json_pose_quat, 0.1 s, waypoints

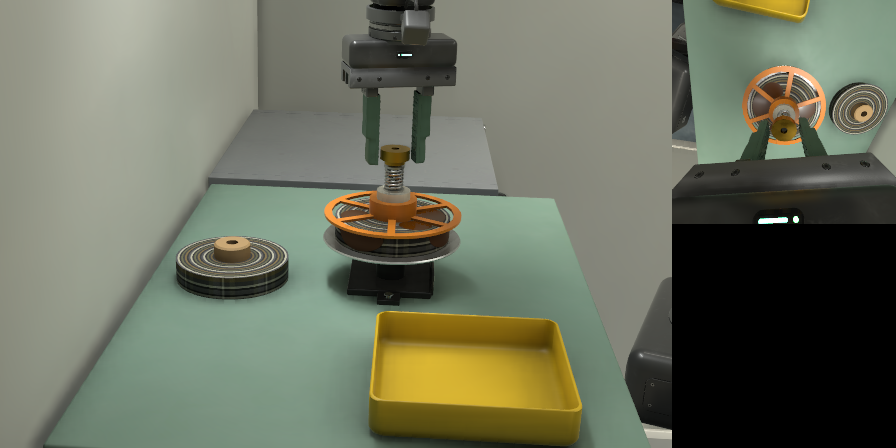R 422 208 149, 0 0 -100, 80 60 0, 39. Camera 45 1160 441, 40 -85 -34, -90 -43 2
{"arm": {"position": [0.422, 0.208, 0.149], "rotation": [0.002, -0.450, -0.893, -0.001], "gripper": 0.039}}

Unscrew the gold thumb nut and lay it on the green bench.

{"arm": {"position": [0.421, 0.208, 0.150], "rotation": [0.002, -0.649, -0.761, -0.001]}}
